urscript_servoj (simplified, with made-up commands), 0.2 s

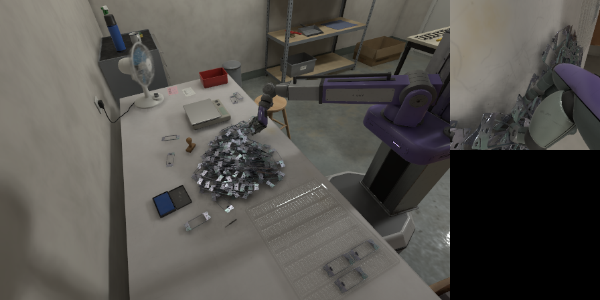R joints 39 81 127 47 -77 -167, 648 -297 39, 75 -12 -65, -10 95 -29, 13, tips 15 24 122, 16 71 123, 7 32 75, -9 29 69, -16 30 59. Torso joints 554. Base. Camera 964 644 819, -12 -73 -68, -97 24 -9
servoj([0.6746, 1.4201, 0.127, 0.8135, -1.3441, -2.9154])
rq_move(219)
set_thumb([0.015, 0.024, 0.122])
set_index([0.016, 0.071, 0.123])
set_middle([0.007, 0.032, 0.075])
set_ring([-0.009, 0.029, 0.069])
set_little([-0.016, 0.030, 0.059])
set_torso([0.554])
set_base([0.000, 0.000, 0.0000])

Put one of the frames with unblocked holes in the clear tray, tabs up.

servoj([0.6464, 1.4818, 0.128, 0.7045, -1.3983, -2.7530])
rq_move(254)
set_thumb([0.017, 0.046, 0.115])
set_index([0.018, 0.048, 0.118])
set_middle([0.007, 0.031, 0.073])
set_ring([-0.009, 0.029, 0.065])
set_little([-0.016, 0.030, 0.058])
set_base([0.000, 0.000, 0.0001])
